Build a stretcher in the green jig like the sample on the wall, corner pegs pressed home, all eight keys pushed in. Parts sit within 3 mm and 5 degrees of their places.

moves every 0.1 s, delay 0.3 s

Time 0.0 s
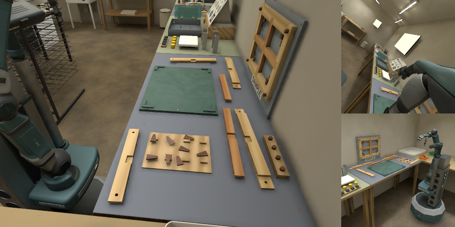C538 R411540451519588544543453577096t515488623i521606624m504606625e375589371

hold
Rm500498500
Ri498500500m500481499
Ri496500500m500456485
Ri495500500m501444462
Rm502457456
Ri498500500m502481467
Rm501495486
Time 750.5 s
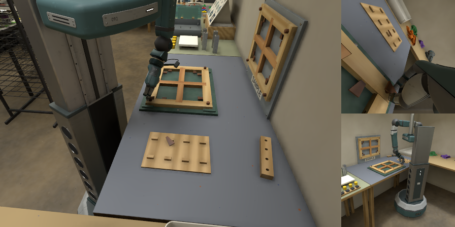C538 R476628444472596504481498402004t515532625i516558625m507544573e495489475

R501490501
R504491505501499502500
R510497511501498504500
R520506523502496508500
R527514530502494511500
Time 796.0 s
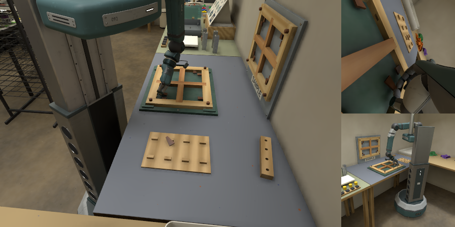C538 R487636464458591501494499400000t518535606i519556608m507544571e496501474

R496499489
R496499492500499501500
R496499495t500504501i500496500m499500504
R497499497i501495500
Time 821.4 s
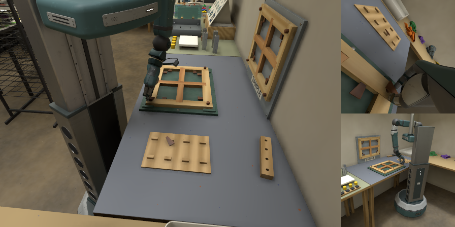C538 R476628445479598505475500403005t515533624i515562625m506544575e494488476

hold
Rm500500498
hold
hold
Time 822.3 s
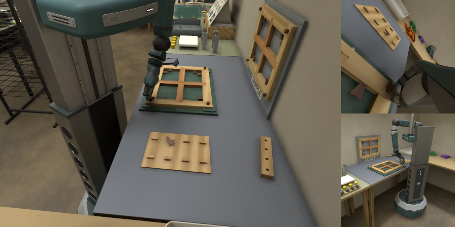C538 R477627445479598505475500403003t515534624i516560625m506544573e494486475

R519505519501495509500
R524510524502493512500
R525512525502492513500
R519514519502494510500
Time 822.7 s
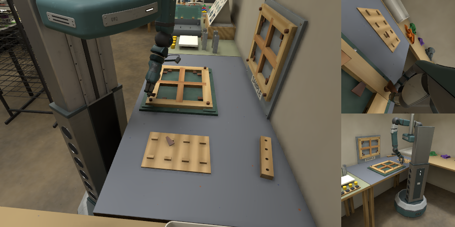C538 R480625448473596505478499402003t515534624i516560625m506544573e497486473

R512515513502496507500
R506513506501498503500
R501509502
R500505500
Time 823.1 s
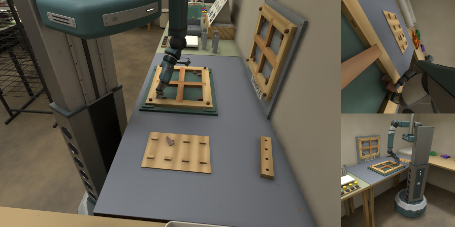C538 R488630457457590505488499401003t515534624i516560625m506544573e502495471

hold
Rt501501500
hold
R499500500
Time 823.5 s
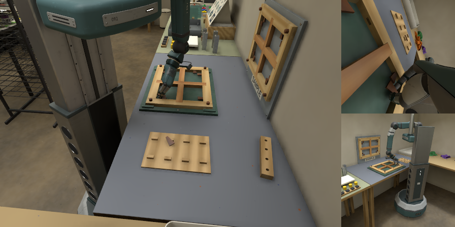C538 R489634458456590505489500401003t515534624i516560625m506544573e502498471

R498500500t500501500
R498501500500499500500
R498501500
R498501500
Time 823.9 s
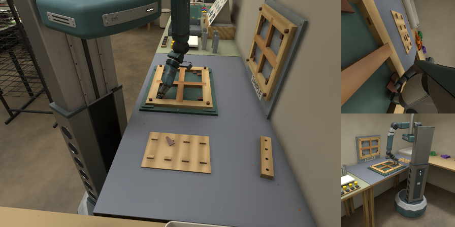C538 R489634458456590505489500401003t516534624i516560625m506544573e502498471

R499501500
hold
hold
hold
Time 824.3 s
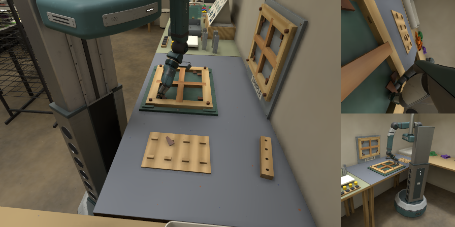C538 R488634458456590504490500400003t515534624i516560625m506544573e501499471

hold
R499500500
R499500500500499500500
R499500500
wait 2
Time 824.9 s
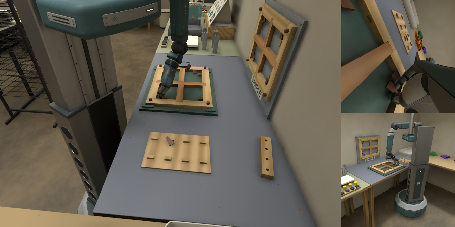C538 R488634458456590504490500400003t515534624i516560625m506544573e501499471

hold
R499500500
hold
hold
hold
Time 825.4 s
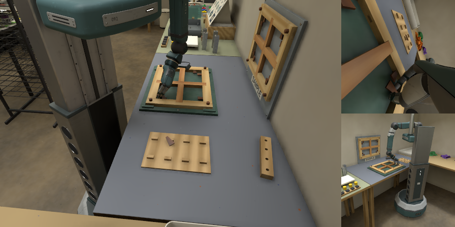C538 R488634458456590504491500400003t515534624i516560625m506544573e501499472

R499500500
hold
hold
Rt499501500
hold
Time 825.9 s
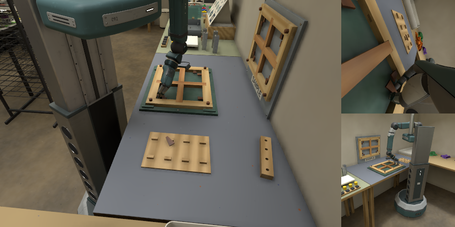C538 R488634458456590504491500400003t515534624i516560625m506544573e500499472

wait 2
Rt501500500
Rt501498500i500502500
Rt501495500i500505500
Rt500495500i500505500
hold
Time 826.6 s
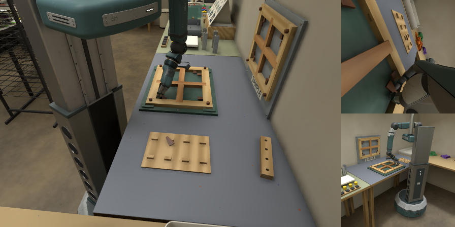C538 R488634458456590504491500400003t515534625i516560625m506544573e500499472

hold
Rt500498500m500500501
R499494500
R499485500i499501500
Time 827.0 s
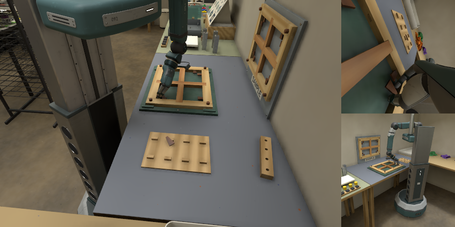C538 R488634458456590504491500400010t515529625i516565625m506544573e500499472

R500483499504497502500m500500501
R502487499510492504500
R503493498516488505500
R503497498521483506500
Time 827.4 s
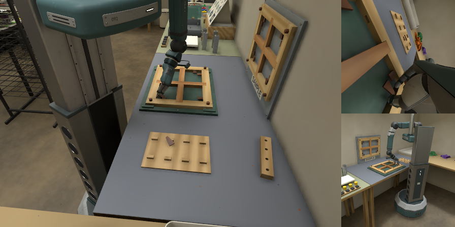C538 R488632458456590504491500400012t515528624i516565625m506544574e500496472

R503498498522480505500
R503497499522479504500
R503497499521477502500
R503498500520476501500
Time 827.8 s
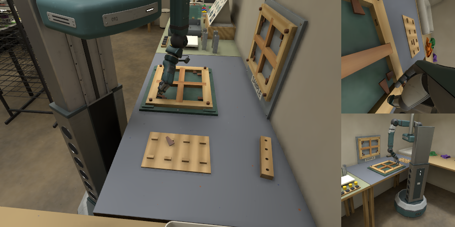C538 R488628458447583516511526404012t515527624i515566625m506544574e504486468

R503498500519475499500
R502498500518475498500
R502497501516474497500
R502497501515474496500
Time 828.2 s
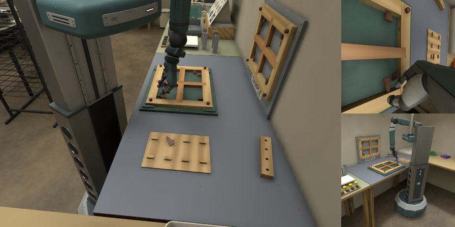C538 R489627458439576521540553425012t515527624i515566625m506544574e507481465

R502497501514474494500
R502497501513473493500
R501497501510476494500
R501498501507482495500
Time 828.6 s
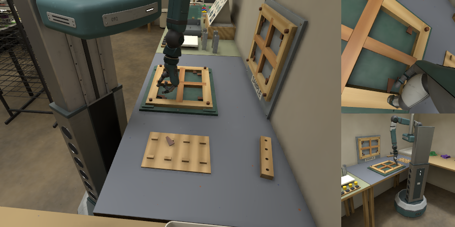C538 R490625458436575515566564460012t515527624i515566625m506544574e508479463

R500498500505489496500
R500499500
R500500500500499500500
hold
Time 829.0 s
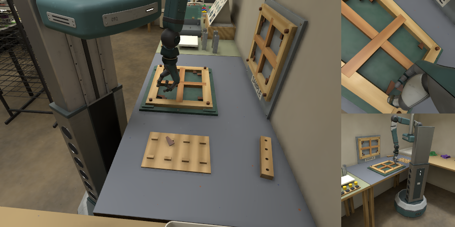C538 R491624458440580506579561492012t515527624i515566625m506544574e508478463

hold
R500504499t500489500i500511500
R500509498500501500500
R501511498t500491500
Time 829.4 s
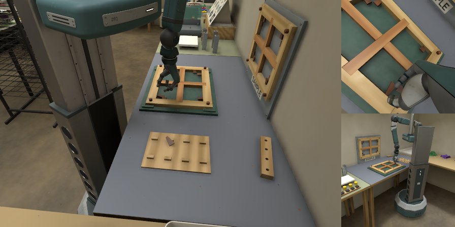C538 R491624458440580505580560494012t515527624i515566625m506544574e508478463

R501510499
R500509499
R499508500
R498505500
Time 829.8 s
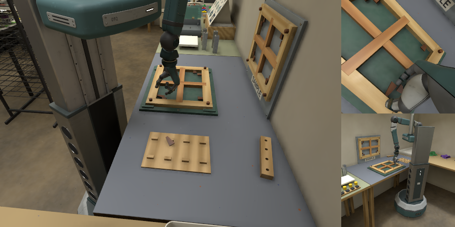C538 R491628458440580505580560493028t515517625i515576625m506544574e509482463

R497502500
R496500500
R496500500
R497500500
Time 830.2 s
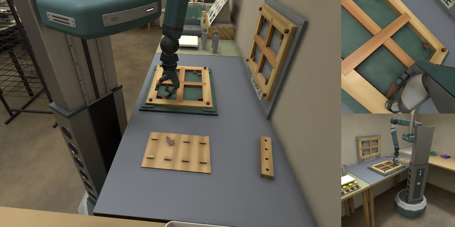C538 R491631458440580505580560493028t515517625i515577625m506544574e509484464

R497500500
R497500500i500500501
R497501499
hold
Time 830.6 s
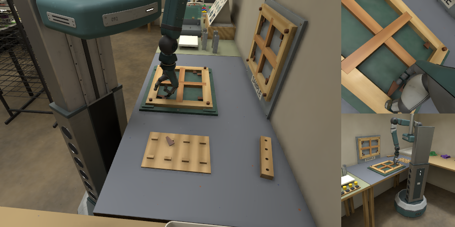C538 R490631458440580505580560493029t515517625i515577625m506544574e508484465

R498501499
hold
hold
R497500500
